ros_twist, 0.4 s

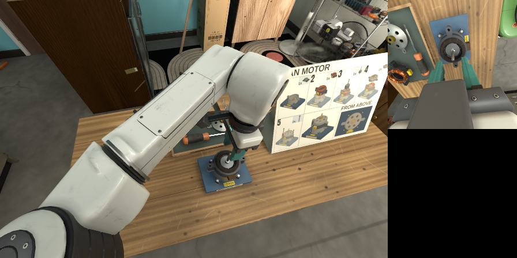R 699 36 171, 0 0 -100, -100 -3 0, 38. Base. Head -12 56. Camera 512 181 576, 55 -11 -83, -20 -98 0

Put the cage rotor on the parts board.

twist: {linear: {x: 0.000, y: 0.001, z: -0.014}, angular: {x: 0.00, y: 0.00, z: 0.00}}
gripper: {position: 0.038}
cmd_vel: {linear: {x: 0.000, y: 0.000}, angular: {z: 0.000}}
head: {pan: 0.00, tilt: 0.00}
